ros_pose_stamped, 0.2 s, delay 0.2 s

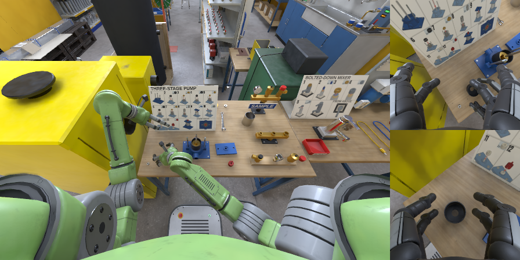R 416 179 82, 51 50 -70, 71 -71 0, 71, tips 18 -44 147, 18 44 147, -18 43 147, -18 -44 147. L 527 214 231, 41 -29 -86, -57 -82 0, 126, tips 18 85 141, 18 -84 142, -18 -39 147, -18 39 147. Base. Head 0 55. Camera 104 1 751, 57 0 -82, 0 -100 0
right_pose: {position: {x: 0.4162, y: 0.1788, z: 0.0818}, orientation: {x: -0.853, y: -0.353, z: -0.356, w: 0.145}}
right_gripper: {position: 0.0711}
right_thumb: {thumb_x: 0.0184, thumb_y: -0.0436, thumb_z: 0.1468}
right_index: {index_x: 0.0184, index_y: 0.0436, index_z: 0.1465}
right_middle: {middle_x: -0.0184, middle_y: 0.0433, middle_z: 0.1469}
right_ring: {ring_x: -0.0184, ring_y: -0.0438, ring_z: 0.1466}
left_pose: {position: {x: 0.5272, y: 0.2141, z: 0.2307}, orientation: {x: 0.921, y: -0.289, z: 0.249, w: 0.078}}
left_gripper: {position: 0.1261}
left_thumb: {thumb_x: 0.0184, thumb_y: 0.0855, thumb_z: 0.1409}
left_index: {index_x: 0.0184, index_y: -0.0842, index_z: 0.1417}
left_middle: {middle_x: -0.0184, middle_y: -0.0389, middle_z: 0.1467}
left_ring: {ring_x: -0.0184, ring_y: 0.0392, ring_z: 0.1466}
base: {forward: 0.0000, left: 0.0000, turn_left: 0.000}
head: {pan: 0.001, tilt: 0.959}

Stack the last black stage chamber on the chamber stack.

right_pose: {position: {x: 0.4145, y: 0.1789, z: 0.0567}, orientation: {x: -0.853, y: -0.353, z: -0.357, w: 0.146}}
right_gripper: {position: 0.0716}
right_index: {index_x: 0.0184, index_y: 0.0437, index_z: 0.1465}
right_middle: {middle_x: -0.0184, middle_y: 0.0441, middle_z: 0.1469}
right_ring: {ring_x: -0.0184, ring_y: -0.0444, ring_z: 0.1466}
left_pose: {position: {x: 0.5269, y: 0.2138, z: 0.2310}, orientation: {x: 0.921, y: -0.289, z: 0.249, w: 0.078}}
left_gripper: {position: 0.1259}
left_thumb: {thumb_x: 0.0184, thumb_y: 0.0862, thumb_z: 0.1412}
left_index: {index_x: 0.0184, index_y: -0.0850, index_z: 0.1420}
left_middle: {middle_x: -0.0184, middle_y: -0.0388, middle_z: 0.1468}
left_ring: {ring_x: -0.0184, ring_y: 0.0388, ring_z: 0.1464}
